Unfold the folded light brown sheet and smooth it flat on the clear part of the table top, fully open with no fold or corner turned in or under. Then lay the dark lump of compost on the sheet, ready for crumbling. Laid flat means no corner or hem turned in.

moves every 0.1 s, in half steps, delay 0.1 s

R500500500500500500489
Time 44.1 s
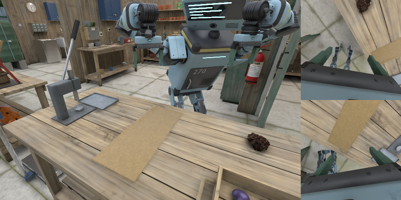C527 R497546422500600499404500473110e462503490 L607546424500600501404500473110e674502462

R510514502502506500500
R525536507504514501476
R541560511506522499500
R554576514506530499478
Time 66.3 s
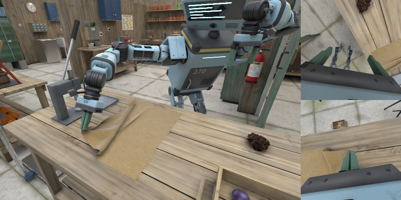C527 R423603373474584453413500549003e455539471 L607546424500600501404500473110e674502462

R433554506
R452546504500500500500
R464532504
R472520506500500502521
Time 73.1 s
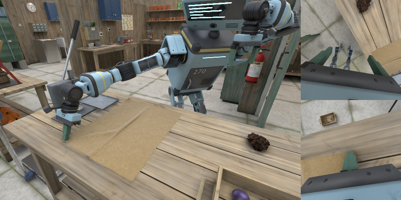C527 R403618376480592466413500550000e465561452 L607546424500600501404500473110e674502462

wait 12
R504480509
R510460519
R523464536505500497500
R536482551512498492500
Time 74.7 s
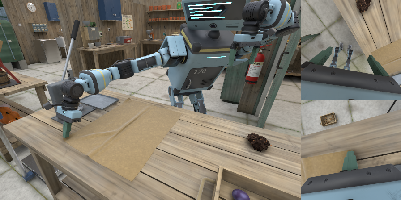C527 R404612379480592466414500550000e458555462 L607546424500600501404500473110e674502462

R541492558514498491500e475410550
R546496569514500491500e484398546
R554496590517502489500e493390550
R560496601521500486500
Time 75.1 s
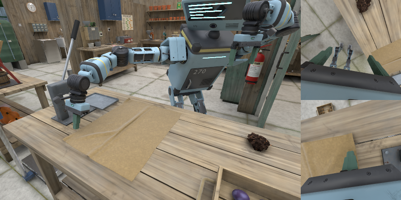C527 R414611393486596476413499550000e455533473 L607546424500600501404500473110e674502462

R562498601524500485500
R556506590519500488500
R547518576512500490500
R535524555508500493500
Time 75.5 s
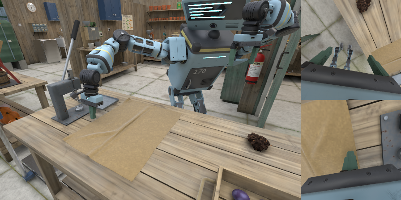C527 R426611413494599490413499550000e456519481 L607546424500600501404500473110e674502462

R523524536507500495500
R512516519
R505508507
hold
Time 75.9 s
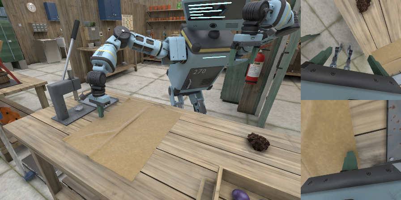C527 R431616420497600494413500550000e457518482 L607546424500600501404500473110e674502462

hold
hold
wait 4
R498502500
R498506498
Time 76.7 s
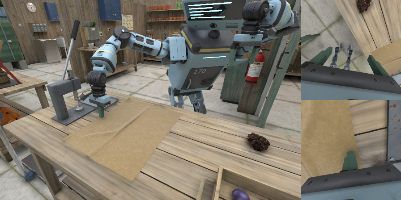C527 R431616420497600494413500550000e457518482 L607546424500600501404500473110e674502462

R500510498
R500512500
R500512500
R500510500
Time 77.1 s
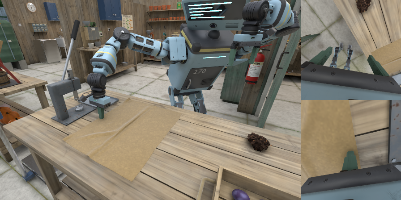C527 R431618419497600494413500550000e456520481 L607546424500600501404500473110e674502462

R500510500
R500500500
hold
hold
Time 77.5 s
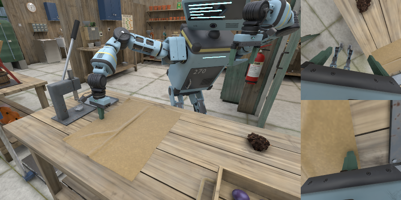C527 R431618419497600494413500550000e456520481 L607546424500600501404500473110e674502462

hold
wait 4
R497502503
R492502507
R490502510
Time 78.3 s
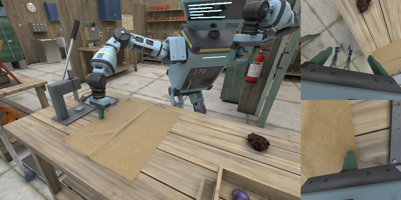C527 R430618420497600494413500550000e456520481 L607546424500600501404500473110e674502462

R490502508
R492502508
R492498507
R495486505
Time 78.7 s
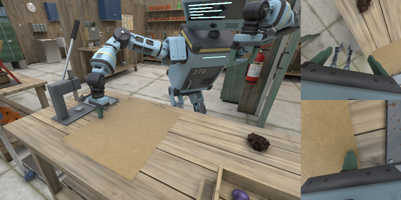C527 R429618422497600494413500550000e456519482 L607546424500600501404500473110e674502462

R498472502
R500478500
hold
hold
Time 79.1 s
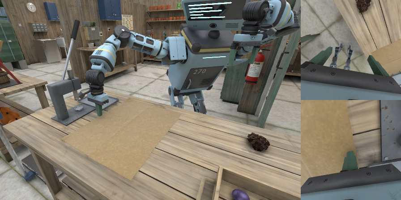C527 R428614422497600494413500550000e457517484 L607546424500600501404500473110e674502462

hold
R515490516502500498500
R534478532
R547472549504500499500
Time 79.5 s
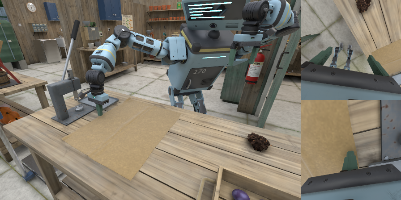C527 R430613424497600495413500550000e458513486 L607546424500600501404500473110e674502462

R554476561507500495500
R556488570508500493500
R557500576510500494500
R557504578511500494500
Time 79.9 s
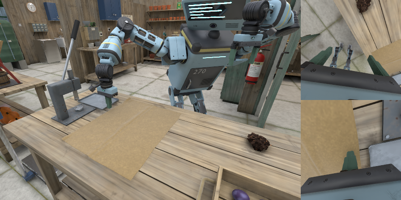C527 R442609438500600500413500550000e462503494 L607546424500600501404500473110e674502462

R555504575511500494500
R555506575510500494500
R555506577510500494500
R555504577510500494500
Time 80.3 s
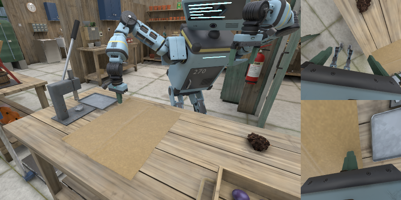C527 R453610453503600507413500550000e466497498 L607546424500600501404500473110e674502462

R555504575510500494500
R553506575512500492500
R546510571510500494500
R513522554505500497500
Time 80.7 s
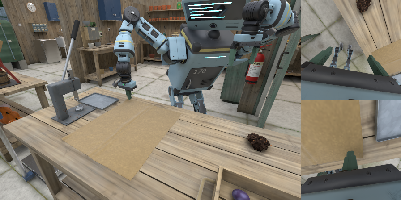C527 R467612472509598515413500550000e471491502 L607546424500600501404500473110e674502462

R480530537
R469522522
R472508514
R484500509
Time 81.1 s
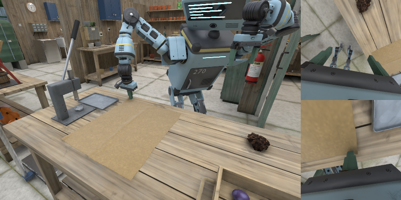C527 R463617480509598516413500550000e469494503 L607546424500600501404500473110e674502462

hold
hold
hold
R500502500
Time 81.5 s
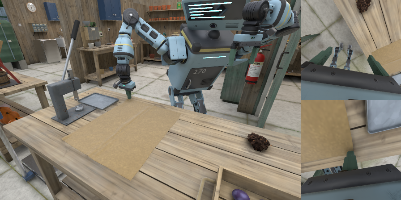C527 R462617480509598516413500550000e469494504 L607546424500600501404500473110e674502462

R500506502
R498510502
R498512500
R500512500
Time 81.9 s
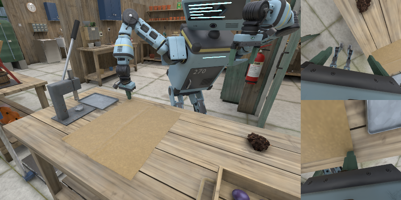C527 R462618481509598516413500550000e468495503 L607546424500600501404500473110e674502462

R500500500
hold
hold
hold
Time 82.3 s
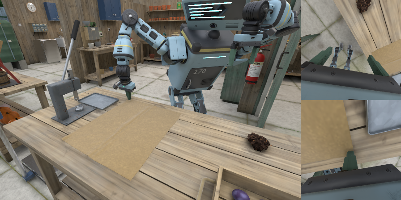C527 R462618481509598516413500550000e468495503 L607546424500600501404500473110e674502462

hold
hold
R500502500
hold
R500504500
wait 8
R501478484
R501454467500498500510
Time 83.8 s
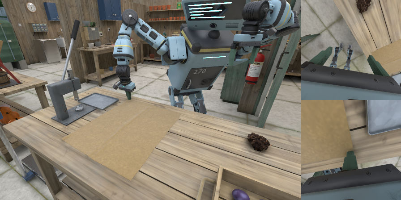C527 R462617479509598516413500550000e469494503 L607546424500600501404500473110e674502462

R499452449492484500508
R496464434482470498515
R493474429474458498500
R493480427467448499511
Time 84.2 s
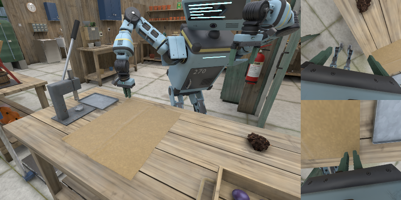C527 R461608466507600506405505530015e470493509 L607546424500600501404500473110e674502462

R495480419466444499500
R499478412466446499509
R505476403466446499500
R514476397465444501509
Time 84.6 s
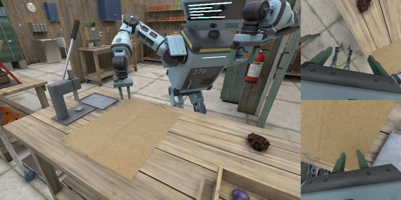C527 R461603447510598483401508486034e465503516 L607546424500600501404500473110e674502462

R531478402465444501500
R546482410467448499516
R565486418480468500500
R580490423494486501513
